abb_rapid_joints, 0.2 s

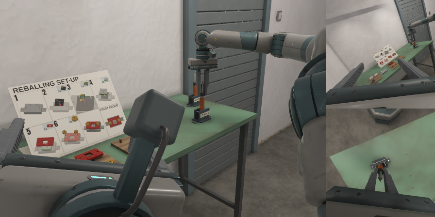R joints 83 64 -77 83 -94 95 -117, 616 -536 939, 0 0 -100, 70 71 0, 23. L joints -24 41 79 133 124 -73 138, 338 446 1171, 78 -62 -7, -61 -73 -30, 128. Torso joints 674. Base. Camera 86 655 1316, 50 -80 -33, -85 -53 -2
T_ROB_R: MoveAbsJ [82.6,64.0,-77.4,82.7,-94.1,95.2,-117.0], vmax, fine, tool0;
T_ROB_R: g_MoveTo 22.8;
T_ROB_L: MoveAbsJ [-23.8,41.2,78.6,133.4,124.5,-72.5,137.6], vmax, fine, tool0;
T_ROB_L: g_MoveTo 128.0;
Set_torso [674.3];
Set_base [0.0,0.0,0.0];

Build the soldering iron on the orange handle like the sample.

T_ROB_R: MoveAbsJ [82.2,64.0,-77.7,82.7,-94.1,94.6,-139.5], vmax, fine, tool0;
T_ROB_R: g_MoveTo 1.0;
T_ROB_L: MoveAbsJ [-23.8,41.3,78.5,133.4,124.4,-72.4,137.7], vmax, fine, tool0;
Set_base [0.1,0.0,0.0];
